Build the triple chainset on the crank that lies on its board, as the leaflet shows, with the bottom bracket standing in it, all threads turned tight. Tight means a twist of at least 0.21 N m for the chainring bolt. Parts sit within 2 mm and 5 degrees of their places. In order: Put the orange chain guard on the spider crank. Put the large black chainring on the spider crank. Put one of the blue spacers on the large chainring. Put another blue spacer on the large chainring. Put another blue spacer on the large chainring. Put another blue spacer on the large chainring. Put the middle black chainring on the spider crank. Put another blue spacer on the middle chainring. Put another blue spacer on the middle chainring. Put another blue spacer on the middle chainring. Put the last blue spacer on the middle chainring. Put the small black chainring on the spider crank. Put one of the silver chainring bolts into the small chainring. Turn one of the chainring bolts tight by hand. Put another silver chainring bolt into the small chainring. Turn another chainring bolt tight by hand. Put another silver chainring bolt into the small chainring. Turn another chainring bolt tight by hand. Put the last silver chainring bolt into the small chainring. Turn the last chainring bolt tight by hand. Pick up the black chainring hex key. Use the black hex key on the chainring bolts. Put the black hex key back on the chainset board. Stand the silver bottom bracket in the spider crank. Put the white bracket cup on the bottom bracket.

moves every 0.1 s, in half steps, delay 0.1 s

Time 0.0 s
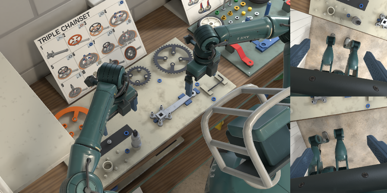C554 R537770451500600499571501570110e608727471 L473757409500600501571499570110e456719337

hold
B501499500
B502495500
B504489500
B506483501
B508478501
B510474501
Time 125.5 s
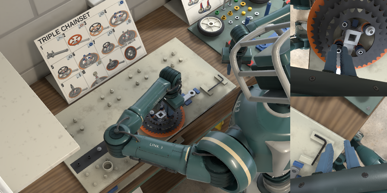C554 R578824505500600500600500493023e648752525 L513826461500600501445500583009e471769398

L498502501499620498500
L498502501498618501500
L498500501500618500500
L498500501500620500500
L498500501500620500500
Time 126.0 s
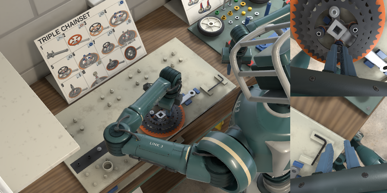C554 R578824505500600500600500493023e648752525 L513826461500600501551499586009e471767398

L498500501500620500500
L498500501500618500500
L498500501500618500500
L498500501500612500500
L498500501500570500500
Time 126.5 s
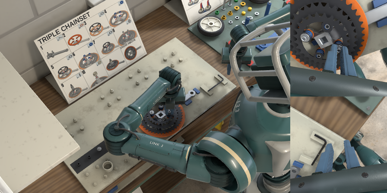C554 R578824505500600500600500493023e648752525 L513826461500600501600500492009e471765398

L498500501500524500500e502488506
hold
hold
L498500501500450500510
L498500501501400502500
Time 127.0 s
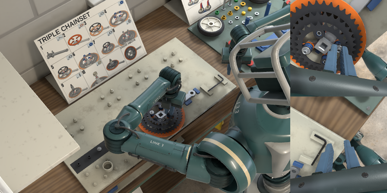C554 R578824505500600500600500493023e648753525 L513826461500600500594500465010e471764399

L500500500501382502500
L502500499500382500500
L500500500500382500500
L501500502500380500500
L501500502500380500500e500502500
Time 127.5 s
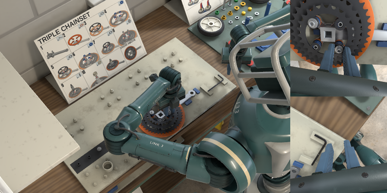C554 R578824505500600500600500493023e648753525 L512826461500600500574500568019e471766399

L500502500501382502500
L500502500501382502500
L500500500500382500500
L500498500500380500500
L500500500501380502500
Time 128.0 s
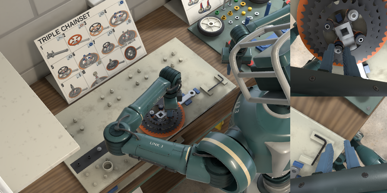C554 R578824505500600500600500493023e648752525 L512826462500600500472500596019e471767399

L500502500501382502500e499502498
L499500498501382502500
L500500500501380502500
L500500500501380502500
L500500500501382502500
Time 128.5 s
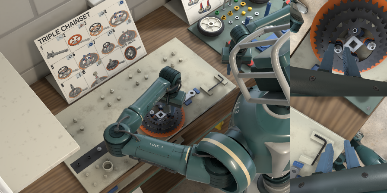C554 R578824505500600500600500493023e648753525 L512826462500600500404500527019e471768398

L500500500503382501500
L500500500502382499500
L499502498500380500500e501502502
L500500500500380500500
L500500500501382502500
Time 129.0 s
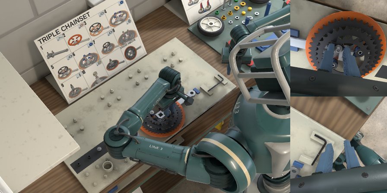C554 R578825505500600500600500493023e648753525 L512826461500600500433500426019e471770398

L500500500500382500500
L500500500500382500500
L502500499500382500500
L502500499501390502500
L500500500500430500500
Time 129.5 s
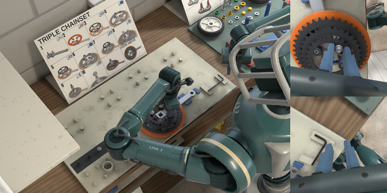C554 R578824505500600500600500493023e648753525 L512826461500600501546500411019e471774398

L501502502500474500500
hold
L500500500
L500500500500510500481
L500500500500550500500
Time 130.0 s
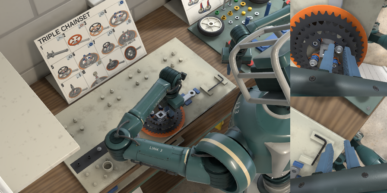C554 R578824505500600500600500493023e648753525 L513826461500600501564501423019e472774398

L500500500500594500500
L499502498497616499500
L497502499497620499500
L497502499499620498500e499482503
L497500499500618500500
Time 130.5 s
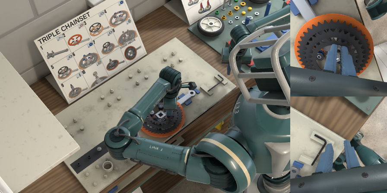C554 R578824505500600500600500493023e648753525 L513826461500600500488500401009e471772398

L497500499500618500500
L497500499500620500500
L497500499500620500500
L497500499500618500500
L497500499500618500500
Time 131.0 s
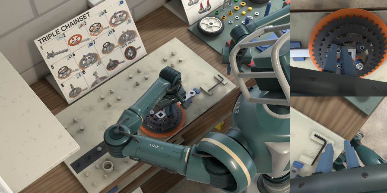C554 R578825505500600500600500493023e648753525 L513826461500600501405500468009e471769398

L497500499499620498500
L498500501497620499500
L498500501498618501500
L498500501500620500500
L498500501500620500500
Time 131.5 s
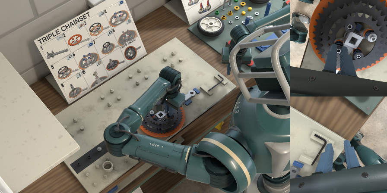C554 R578824505500600500600500493023e648753525 L513826461500600500429500570009e471768399

L498500501500618500500
L498500501499620498500e499488498
Re500500500 L498500501499620498500
L498500501500618500500
L498500501500620500500
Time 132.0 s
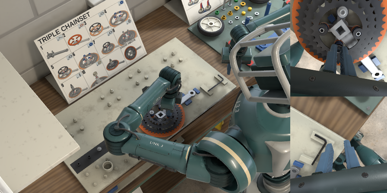C554 R578824505500600500600500493023e648752525 L513826461500600500533500594009e471766399

L498500501500620500500
L498500501500620500500
L498500501500620500500e501490502
Re500502500 L498500501500618500500
L498500501500610500500e501488504
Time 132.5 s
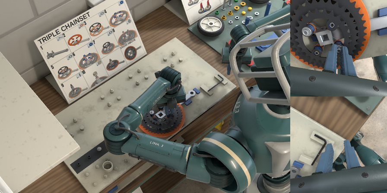C554 R578824505500600500600500493023e648752525 L513826461500600500599500511009e471765399

Re502504499 L498500501500570500500
L500500500500526500500
hold
hold
L498498501500450500510
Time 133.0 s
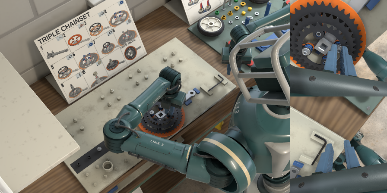C554 R578824505500600500600500493023e648753525 L513826461500600501591500459009e471762399

L498498501500400500500
L500500500500382500500
L502502499500380500500
L502500499501380502500
L500500500501382502500
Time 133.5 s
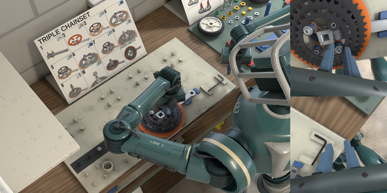C554 R578824505500600500600500493023e648753525 L512826462500600500593499538019e471764399

L500500500500382500500
L498500501500380500500
L498500501500380500500
L500500500500380500500
L500500500501380502500
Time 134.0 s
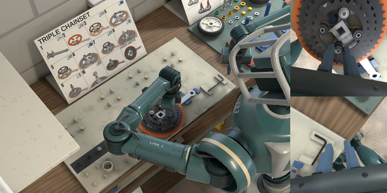C554 R578824505500600500600500493023e648753525 L512826462500600500495500600019e471766399

L500500500501380502500
L502500499501380502500
L500500500500380500500
L500500500500382500500e500502500
L500500500501382502500
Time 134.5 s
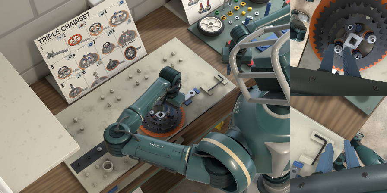C554 R578824505500600500600500493023e648753525 L512826462500600500413500549019e471768398

L500500500501380502500
L500502500501380502500
L500500500501380502500
L502500499500382500500
L502500499500382500500
